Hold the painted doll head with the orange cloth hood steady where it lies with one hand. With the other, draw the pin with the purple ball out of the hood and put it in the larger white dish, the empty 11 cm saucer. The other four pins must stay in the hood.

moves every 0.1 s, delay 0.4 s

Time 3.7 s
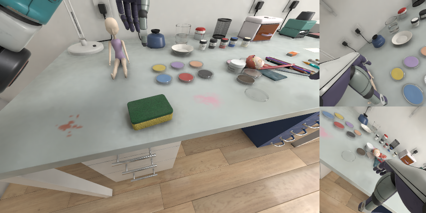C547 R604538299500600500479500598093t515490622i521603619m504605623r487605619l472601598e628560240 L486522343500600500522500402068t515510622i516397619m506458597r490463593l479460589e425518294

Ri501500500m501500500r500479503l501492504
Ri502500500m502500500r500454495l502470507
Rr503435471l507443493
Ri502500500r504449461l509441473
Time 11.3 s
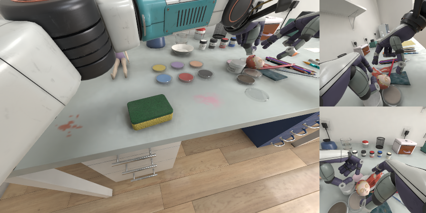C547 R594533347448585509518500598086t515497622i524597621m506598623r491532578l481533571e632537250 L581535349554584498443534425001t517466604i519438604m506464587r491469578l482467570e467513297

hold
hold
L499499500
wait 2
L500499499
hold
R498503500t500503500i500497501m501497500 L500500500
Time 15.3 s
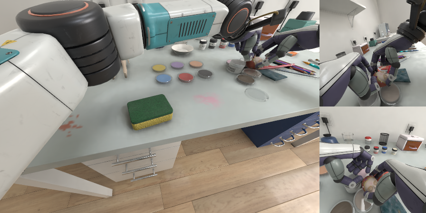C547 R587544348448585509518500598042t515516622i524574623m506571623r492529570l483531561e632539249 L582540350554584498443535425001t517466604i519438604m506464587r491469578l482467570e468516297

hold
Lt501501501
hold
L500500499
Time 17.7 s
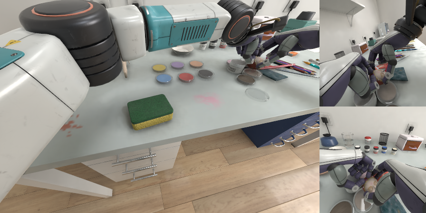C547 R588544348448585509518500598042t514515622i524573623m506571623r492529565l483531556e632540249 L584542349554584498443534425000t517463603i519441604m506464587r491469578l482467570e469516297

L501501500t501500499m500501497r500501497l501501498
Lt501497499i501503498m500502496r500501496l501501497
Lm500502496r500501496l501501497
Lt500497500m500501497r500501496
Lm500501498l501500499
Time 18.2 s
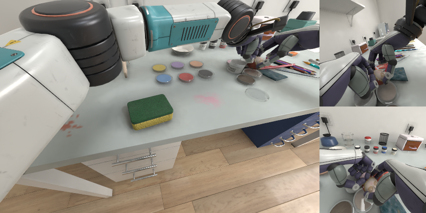C547 R588543348448585509518500598042t514515622i524573623m506571623r492529565l483531556e632540249 L584542349554584498443535425000t517461603i520446602m506464587r491469578l482467570e469516297

L499498500t500497500m500500498l501500499
L497494501r500500498
L497492501
R500500499 L498494499t501496498i500503499
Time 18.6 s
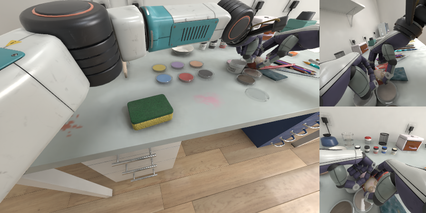C547 R588543348448585509518500598042t514516622i524573623m506571623r492529565l483531556e632540249 L584542349554584498443535425000t518460602i520447601m506466582r492470574l482469567e469516297

Lt500495497i500503498m500500499r500500498l501500499
Lt500496498i500503499
Lm500501498r500500497
Lt501495497i501504498l501500499
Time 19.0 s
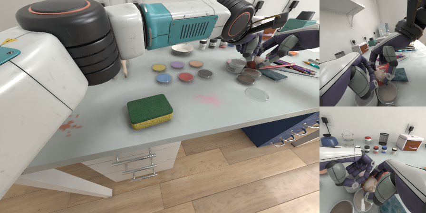C547 R587543348448585509518500598042t515516622i524573623m506571623r492529565l483531556e632540249 L583541349554584498443534425000t517460603i520448601m507466580r492470573l482469565e469515297

hold
R500500500 Lt501498498i500500499m500500502r500500501l500500502
Lt501504501i499494502m500498506r499499503l500499504
Lt500507502i498490503m500497508r499498504l499499505
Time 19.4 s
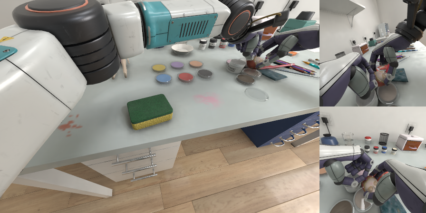C547 R587544348448585509518500598042t515515622i524573623m506571623r492529565l483531556e632540249 L583540349554584498443534425000t517459603i520448601m507466579r492470572l483469564e468515297

L500500500t500507502i498491503r499499503l500498504
R500500500 Lr500499503l500499502
Lt500502500l500499502
Lt500501499
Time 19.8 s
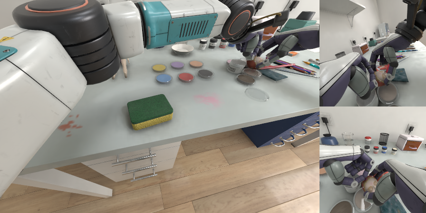C547 R587544348448585509518500598042t515515622i524573623m506571623r492529565l483531556e632540249 L583540349554584498443534425000t517460603i520447601m507466581r492470573l482469565e468515297

Lr500500501
hold
hold
L502501499l501500502
L504502498
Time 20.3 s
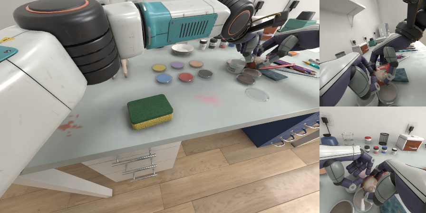C547 R587544348448585509518500598042t515515622i524573623m506571623r492529565l483531556e632540249 L583540349554584498443534425001t518467604i518438604m507464587r491468578l481467569e468515297

L503503499l501500501
L502502500
hold
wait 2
L500501500
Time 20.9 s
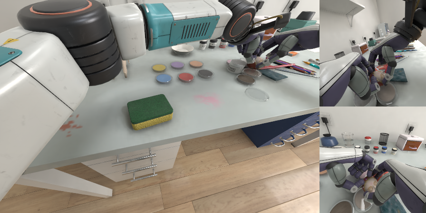C547 R587544348448585509518500598042t515515622i524573623m506571623r492529565l483531556e632540249 L584541348554584498443534425001t518467604i518438604m507464587r491468578l482467571e469515297

L501502500
hold
Lt500500501
hold
Lt500500502
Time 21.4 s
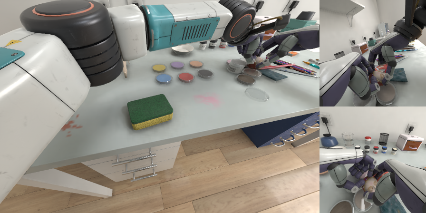C547 R587544348448585509518500598042t515515622i524573623m506571623r492529565l483531556e632540249 L584542348554584498443535425001t518467604i518438604m507464587r491468578l482467570e470516297

Lt500499502i500502500
Lt500501501i501505499
hold
R500500499 Li501505499
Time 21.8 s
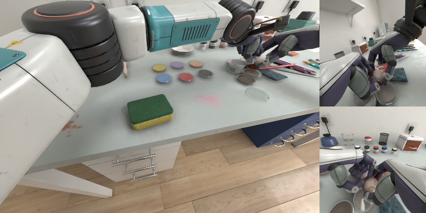C547 R588544348448585509518500598042t515515622i524573623m506571623r492529565l483531556e632540249 L584542349554584498443534425000t517466603i518438604m507464587r491468578l482467570e470516297

Li500504499
Lt500500501i500501500
Lt500497500i500501499m500501498r500501498l500501499
Lt501496499i501502498m500502496r500501496l501501496
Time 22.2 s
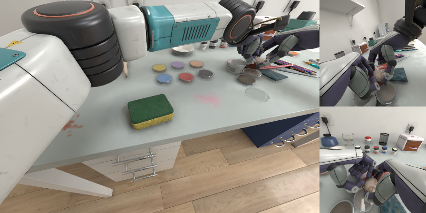C547 R588544348448585509518500598042t514515622i524573623m506571623r492529565l483531556e632540249 L584542348554584498443534425000t517466603i519442604m507464587r491468578l482467570e470516297

R498500500 Lt501496499m500502496l502501496
Lt500496499i501504498m500502496r500501496l502500496
Lm500502496r500501496l502500496
Lt499497500i500504499m500502496r500501496l501501496
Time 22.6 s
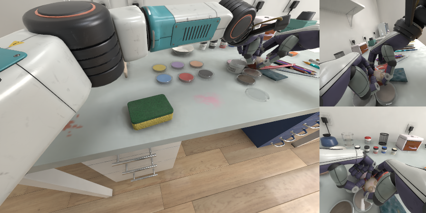C547 R588543348448585510518500598042t515516622i524574623m506571623r492529565l483531556e632540249 L585542348554584498443534425000t517465603i519445603m507464586r491468578l482468570e470516297

Lm500501496r500501496l501501496
Lm500501496r500501496l500501496
Lt500497500m500501496r500501496
Li501503498m500501496r500501496l500500498
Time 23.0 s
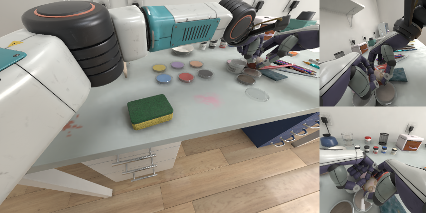C547 R588544348448585510518500598042t515516622i524574623m506571623r492529565l483531556e632540249 L584542348554584498443534425000t518461602i520447601m507466581r492470574l483469565e470516297

Lm500501496r500501496l500499498
hold
Lt500497499m500500497r500500496
hold
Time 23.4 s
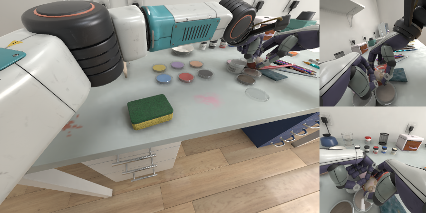C547 R588544348448585509518500598042t515516622i524574623m506571623r492529565l483531556e632540249 L584542348554584498443535425000t518460602i520448602m507468576r492471569l483470560e470516297

R499500499501500500500
L500501500m500499498r500500497l501500500
L500501501
R499500500
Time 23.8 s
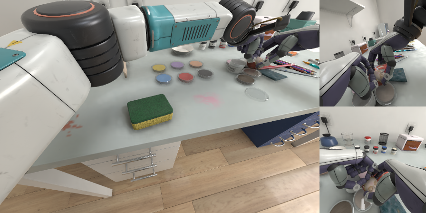C547 R587544348448585509518500598042t515516622i524574623m506571623r492529565l483531556e632539249 L584542348554584498443535425000t518460602i521448602m507468572r492472566l483469557e470516297

hold
L500500500
L500499500
L499497500
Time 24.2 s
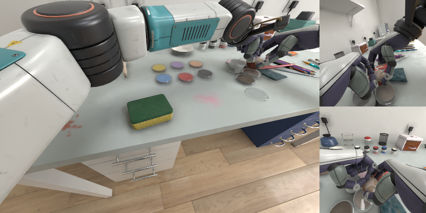C547 R587544348448585510519500598042t515516622i524574623m506571623r492529565l483531556e632540249 L584542349554584498444535425000t518460602i521448602m507468570r492472564l483469557e470516297

L498496500
L498496501
Lt500499500i499501499m500500502r499499499l500500502
Lm500500505r499499502l500500504
Lm500499506r500499503l500500505
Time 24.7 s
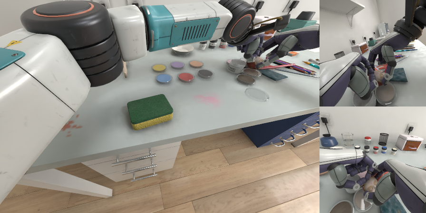C547 R587544348448585510519500598042t515516622i524574623m506571623r492529565l483531556e632540249 L584542348554584498443534425000t518460602i521448602m507467570r492472564l483469556e470516297

Lt500497499i500502499m500499505r500499503l501500505
L499498499m500499503l501500504
L498496500t500496498i500503498l501500502
L498495500t500498499i500502499
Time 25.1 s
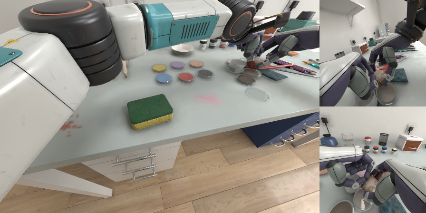C547 R587544348448585510519500598042t515516622i524574623m506571623r492529565l483531556e632540249 L584541349554584498443534425000t518461604i520448602m507468571r492471565l483469557e469515297

Lt500498499i500501499m500500501r500500499l500500502
Lt500497499i500502499l500500501
Lm500500499r500500498
Lt501496498i501503498m500500498r500500497l501500499
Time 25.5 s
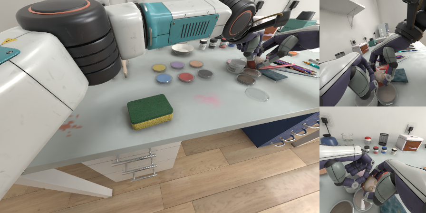C547 R587544348448585510519500598042t515516622i524574623m506571623r492529565l483531556e632540249 L583540349554584498444535425000t517460604i520449602m507467576r492470569l483469561e469515297

Lt501497498i501502499m500500499l501500500
R500500500 Lt501501499i500497500m500499503r499500502l500500502
Lt500505500i499492502m499498508r499498505l500499506
L500499500t500507502i498490503m499497509r499498509
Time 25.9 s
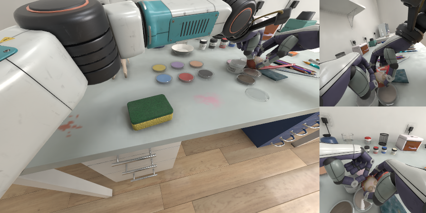C547 R587544348448585510518500598042t515516622i524574623m506571623r492529565l483531556e632540249 L583540349554584498443534425000t517460604i520449602m507467577r492470569l483469562e469515297

Lm499498507l500499503
Lt500503500m500499505l500499502
Lt500501499m500500502r500500502l500499505
Lm500500501
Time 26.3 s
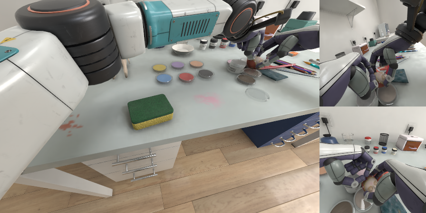C547 R587544348448585510519500598042t515516622i524574623m506571623r492529565l483531556e632540249 L583540349554584498443534425000t518461603i520446602m507466579r492470571l482469563e469515297

L499500500
L499501500
L501502499
L502503499
L502503499
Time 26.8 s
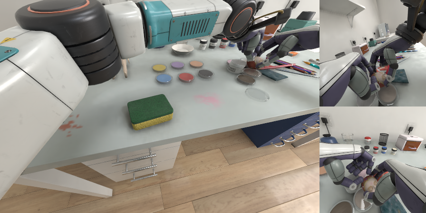C547 R588544348448585510519500598042t515516622i524574623m506571623r492529565l483531556e632540249 L583539349554584498443534425000t518466604i519438605m506464587r491468578l482468570e469515297

L502504500
L502504500
L502504500
hold
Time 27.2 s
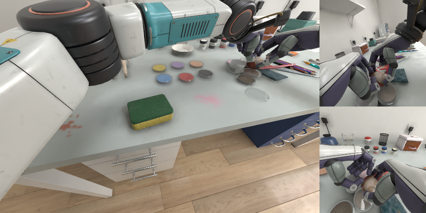C547 R587544348448585510519500598042t515516622i524574623m506571623r492529565l483531556e632540249 L583540349554584498443534425000t518466604i519438605m506464587r491468579l482468570e469515297

hold
L501501499t500501502
R500500500
R499500500 Lt500501503
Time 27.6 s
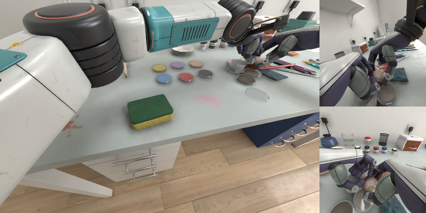C547 R587544348448585510519500598042t515516622i524574623m506571623r492529565l483531556e632540249 L584542349554584498443535425000t518466603i519438605m506464587r491468579l482468570e470516297

hold
Lt499502503
R499500500
L500501500
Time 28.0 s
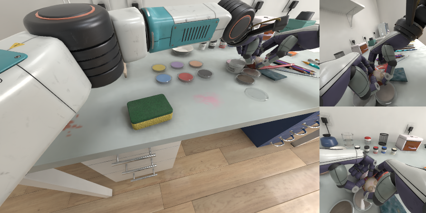C547 R587544348448585510518500598042t515516622i524574623m506571623r492529565l483531556e632540249 L584542349554584498444535425000t518466603i519438605m506464587r491468579l482468570e470516297

R500500500 L500501500
hold
L501502500
L501503500e500498499
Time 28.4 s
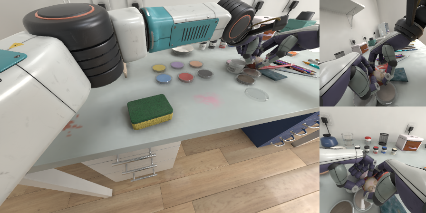C547 R587544348448585510519500598042t515516622i524574623m506571623r492529565l483531556e632540249 L584542349554584498444535425000t517466604i519438605m506464587r491468579l482468570e470516297

hold
hold
Lt500501501i500502499
Li500505499
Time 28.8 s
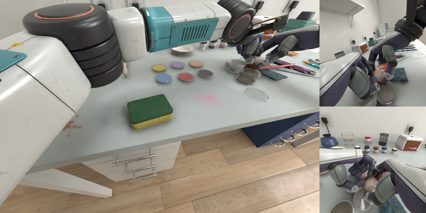C547 R587544348448585510519500598042t515516622i524574623m506571623r492529565l483531556e632540249 L584542349554584498443535425000t517466604i519438605m506464587r491468579l482468570e470516297

L500503500
Lt500501501i501505499
Li501505499
R499500500 Lt499500500i500501499
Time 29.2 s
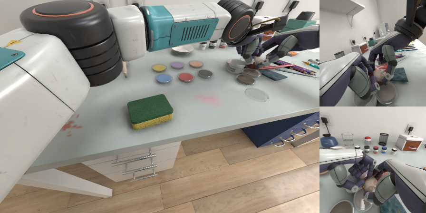C547 R587544348448585510519500598042t515516622i524574623m506571623r492529565l483531556e632540249 L584542349554584498444535425000t518466604i519439605m506464587r491468579l482468570e470516297

R500500499 Lt499497499i500502498m500500499r500501498l500500499
Lt500492497i501506496m500502496r500501496l501501497
Lt501487495i502511493l501501496
Lm500502496r500501496l502501496
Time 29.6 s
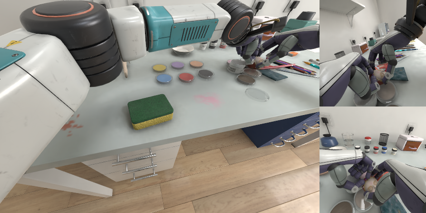C547 R588544348448585510519500598042t515516622i524574623m506571623r492529565l483531556e632540249 L584543349554584498443535425000t518465603i520445603m506464586r491468579l482468570e469516297

Li501507496m501502496r500501496l502501496
L500501500t501490496i501508496m501501496r500501496l501501496
Lt501490495i501508495m500501496r500501496l501501496
Lm500501496r500501496l501500497
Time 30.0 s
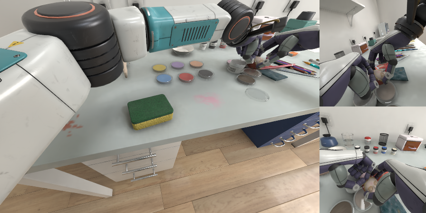C547 R588544348448585510519500598042t514516622i524574623m506571623r492529565l483531556e632540249 L584543349554584498443535425000t518461601i520449601m506465583r491469576l483469568e470516297

R499500500 Lt501491495i501507495m500501496r500501496l501500498
hold
L500500500m500500497r500501496l500499499
L498496500
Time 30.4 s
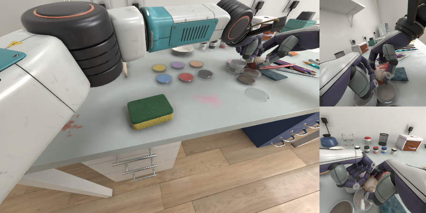C547 R588544348448585510519500598042t514516622i524574623m506571623r492529565l483531556e632540249 L584543349554584498443535425000t518459602i520449602m507467579r492470572l484470562e470516297

L497493500
Lt501492495m500500498r500500497l500500499
L499497500t500495497i500504497m500500497r500500497l500500499
Lt500496497i500503498m500500497r500500497l500500499
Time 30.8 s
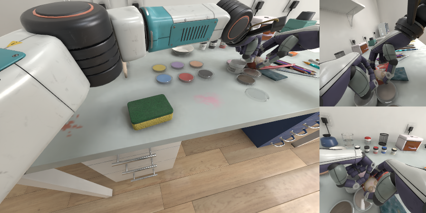C547 R588544348448585510519500598042t514516622i524574623m506571623r492529565l483531556e632540249 L583542349554584498443534425000t518459602i520449602m507468574r492471569l484470559e469516297

R500500499 Lt501495497i501504498r500500497
R500500500 Lt501494496i501505497
R499500501 L499499500t501493495i501506496m500500499
Li501505496r500499497
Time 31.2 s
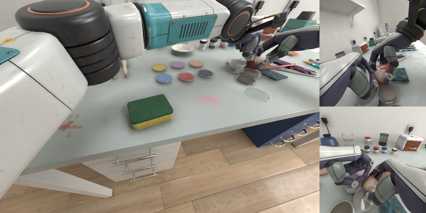C547 R587544348448585510519500598042t515516622i524574623m506571623r492529565l483531556e632540249 L583541349554584498443534425000t518459603i520449602m507468572r492472567l483469558e469515297

L500499500t501492496i500505497
Lt501493496
Lt501495497i501503499l501500500
L501499498
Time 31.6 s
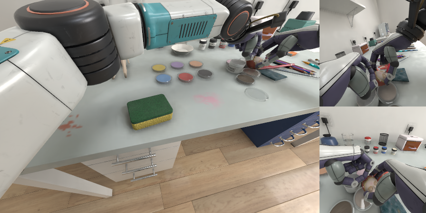C547 R587544348448585510518500598042t515516622i524574623m506571623r492529565l483531556e632540249 L582541349554584498444534425000t518459603i521449602m507468570r492472565l483469557e468515297

Lt501498500i499503498m500500501l501500501
L501500499m500500502r499500500l500500502
Lm500500503l500500503
Lt501498499i501502498m500499503r499499502l500500504
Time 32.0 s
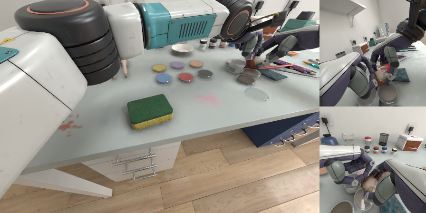C547 R587544348448585510518500598042t515516622i524573623m506571623r492529565l483531556e632540249 L582541349554584498444535425000t517458602i522449602m507468570r492471564l483469556e468515297

Lm500499504l501500504
L499500500r500499502l501500504
L499500501i500502499m500500503r500500501
L499500501m500500502r500500501l501500503
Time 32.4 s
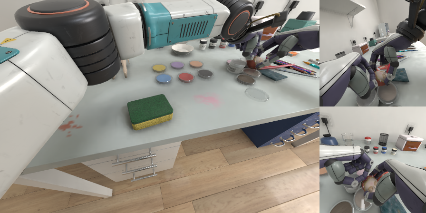C547 R587544348448585510518499598042t515516622i524573623m506571623r492529565l483531556e632540249 L583541349554584498443534425000t517459603i520450602m507468572r492471565l483469558e469515297

Lm500500502
Li500500499
L500500500
Ll500500502
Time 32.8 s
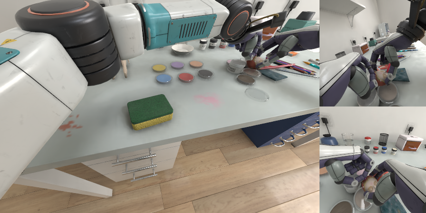C547 R587544348448585510518500598042t515516622i524573623m506571623r492529565l483531556e632540249 L582541349554584498443534425000t517459603i521449601m507467576r492470569l483469561e468515297

L500500500r500500499
hold
R499500500 L498499501m500500501
R500500500 Ll501499501
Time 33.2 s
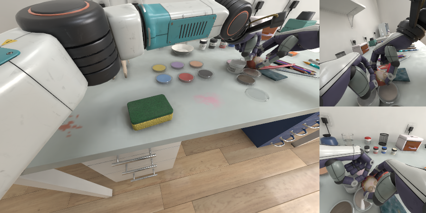C547 R587544348448585510519500598042t515516622i524573623m506571623r492529565l483531556e632540249 L582541350554584498443534425000t517459604i521448601m507467577r492470570l483469562e468515297

hold
R501500500
hold
hold
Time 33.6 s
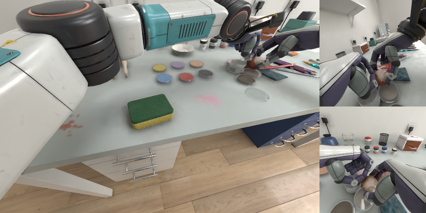C547 R587544348448585510519500598042t515516622i524573623m506571623r492529565l483531556e632540249 L582541350554584498443534425000t517459604i521448601m507467578r492470570l482470563e468516297

R499500500 Li500501500r499500500
Lt500501500i499497501m500499503r499500503l500500502
Lt501505502i499492503m499497507r500500505l500499504
Lt500507502i499490503m499497508r500500505l500499508
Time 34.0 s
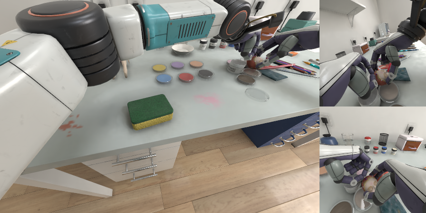C547 R588544348448585510519500598042t515516622i524573623m506571623r492529565l483531556e632540249 L582541350554584498443534425000t517459604i521448601m507467578r492470570l483469563e468516297

Li498493502r500499503
Lt500504500r500499503l500500504
Lt500501499i499499500l500499502
hold
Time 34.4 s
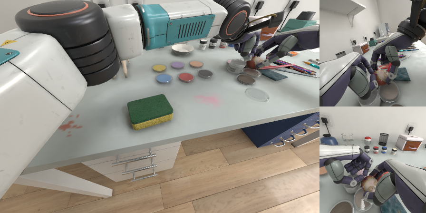C547 R587544348448585510519500598042t515516622i524573623m506571623r492529565l483531556e632540249 L582541350554584498443534425000t518462604i520443603m506465583r492470574l482469565e468516297

Lt500500499
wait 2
L502500498
L505500497
L506501496
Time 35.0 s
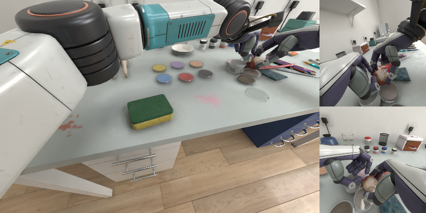C547 R587544348448585510519500598042t515516622i524573623m506571623r492529565l483531556e632540249 L582541350554584498443534425000t518466604i518438604m506464587r492469578l482468570e468516297

L504502498
R500500500 L502503500
R499500500 L500502500
L500501500
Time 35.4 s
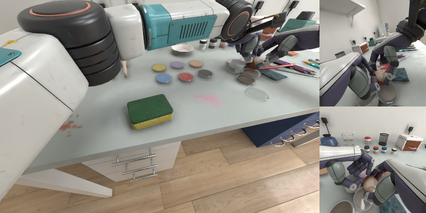C547 R587544348448585510519500598042t515516622i524573623m506571623r492529565l483531556e632540249 L583541349554584498443534425000t518466604i518438604m506464587r492469578l482468570e469516297

hold
R500500500
Lt500501501
R500500499
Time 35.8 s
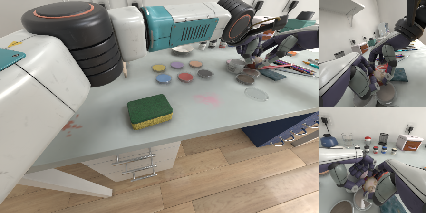C547 R587544348448585510518500598042t515516622i524573623m506571623r492529565l483531556e632540249 L584542349554584498444534425000t517466603i518438604m506464587r492469578l482468570e470516297

L501499499
R500500500 L500499498t500501502
hold
L500500499
L501501500
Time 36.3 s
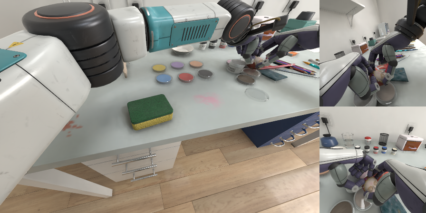C547 R587544348448585510518500598042t515516622i524574623m506571623r492529565l483531556e632540249 L584542349554584498443534425000t517466603i518438604m506464587r492469578l482468570e470516297

hold
hold
Lt500499501i500502500
Lt500495500i500505499
